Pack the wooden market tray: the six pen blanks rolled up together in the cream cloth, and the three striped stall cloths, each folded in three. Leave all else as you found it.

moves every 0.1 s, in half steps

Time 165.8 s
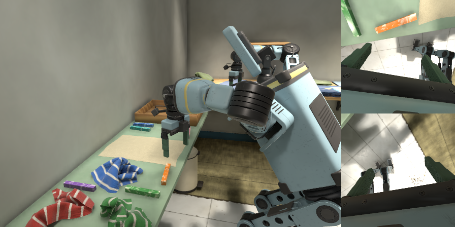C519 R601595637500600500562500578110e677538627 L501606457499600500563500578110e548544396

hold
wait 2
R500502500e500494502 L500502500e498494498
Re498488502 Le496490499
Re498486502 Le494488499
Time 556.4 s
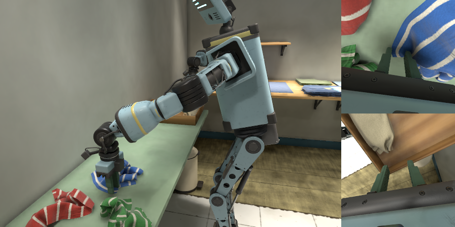C519 R534606669495600493414500552041e601536712 L443634436500600499528501596028e513547438

L500504500
L500510500
L500512500
L500510500
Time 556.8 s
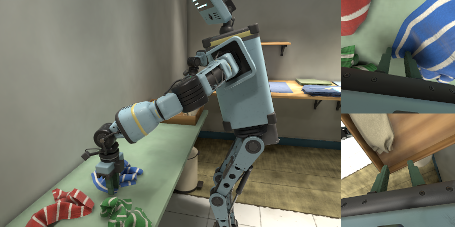C519 R534606669495600493414500552041e601536712 L443635436500600499528501596028e513548439

L500512500
L500512500500500498500
hold
hold
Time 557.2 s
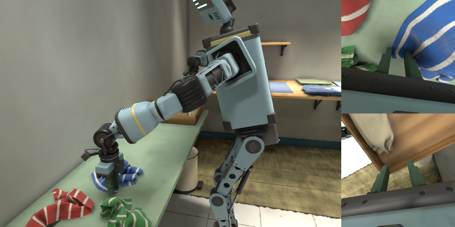C519 R534606669495600493414500552041e601536712 L443635436500600500528500596028e512548439

L500510500498500500490
L500508500498500500490
L500508498498500500490
L499506496498500500491
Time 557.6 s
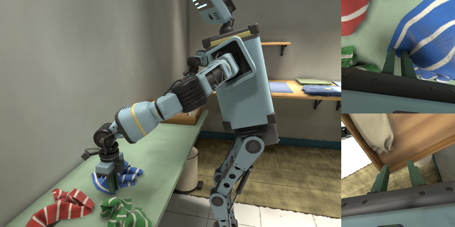C519 R534606669495600492414500552041e601536712 L443635437500600500528500596009e513548439

L501506496500500500493
L502506498500500498495
hold
L500506498498500500500
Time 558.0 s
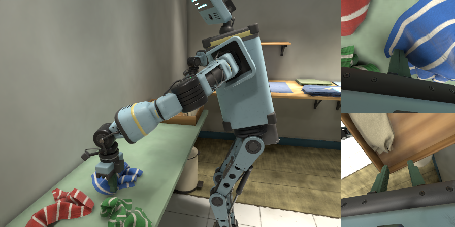C519 R534606669495600493414500552041e601536712 L443635437500600500528500596000e512548439

hold
hold
hold
L502508498
hold
hold
L500506498
hold
hold
hold
hold
hold
L502508498
hold
hold
L500506498
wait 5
L502508498
hold
hold
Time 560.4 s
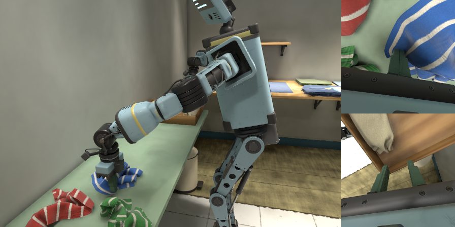C519 R534606669495600493414500552041e601536712 L443635437500600500528500596000e513548439

L502506498
hold
hold
hold
hold
hold
L500508498
hold
hold
L502506498
hold
hold
hold
hold
hold
L502508498
hold
hold
hold
L502506498
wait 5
L502508498
hold
hold
hold
hold
L502496500500500498500
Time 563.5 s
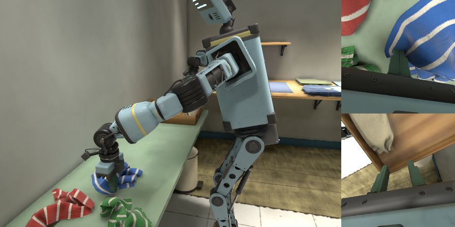C519 R534606669495600493414500552041e601536712 L443635437500600500528500596000e513548439

L502488500
hold
L500496500
hold
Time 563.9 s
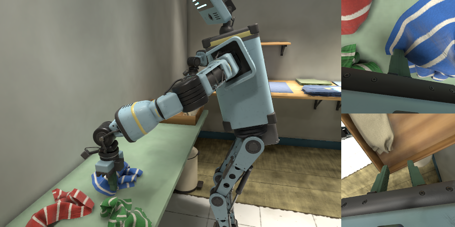C519 R534606669495600493414500552041e601536712 L443634436501600499528500596000e513547438

hold
L500500500506500499526
L500502502512500498500
L500504502513500495500
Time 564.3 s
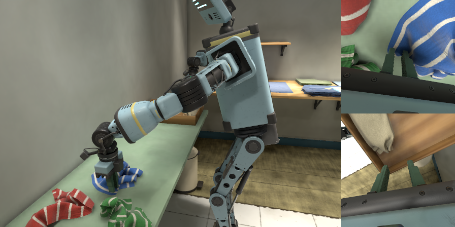C519 R534606669495600493414500552041e601536712 L443634437502600505528495596023e513548439

L500504502511500496500
L500502502508500498500
hold
hold
hold
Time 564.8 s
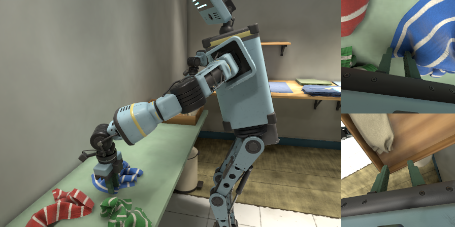C519 R534606669495600493414500552041e601536712 L443634437503599510528490595026e512549440

L502504502
L503508503
L503510503
L501510504
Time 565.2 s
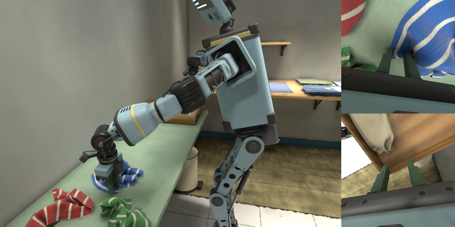C519 R534606669495600493414500552041e601536712 L443635437503599510528490596026e512549440

L501510506
hold
L503510503
hold
hold
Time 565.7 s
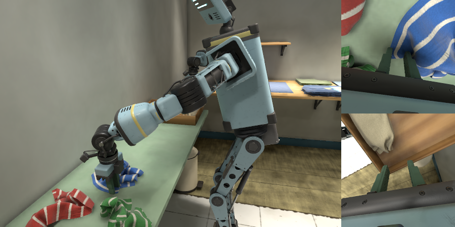C519 R534606669495600493414500552041e601536712 L443635438503600509528491596026e512549439

L503508503502500498490
L503506503502500498490
L500504502502500498491
L500504500502502500492
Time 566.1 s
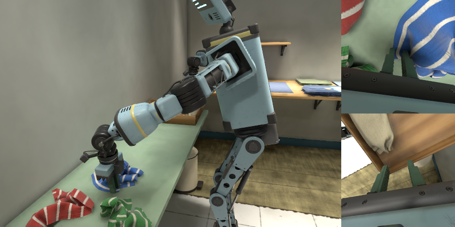C519 R534606669495600493414500552041e601536712 L444635438503600509527490596011e512549440

L500504500502502500494
hold
L500504498
hold
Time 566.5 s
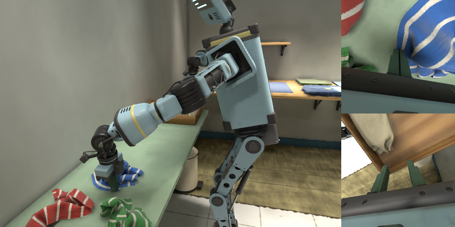C519 R534606669495600493414500552041e601536712 L444636437503599510528489595001e512549440

L500504498
L500504498502500500500
hold
hold
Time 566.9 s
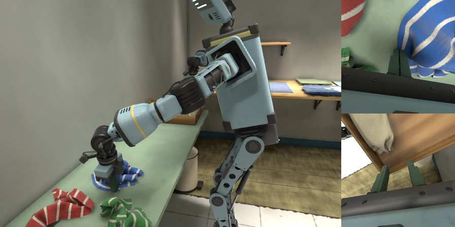C519 R534606669495600493414500552041e601536712 L443635437503599511528488595000e511550440

hold
L499504496
L496504493
L495504487
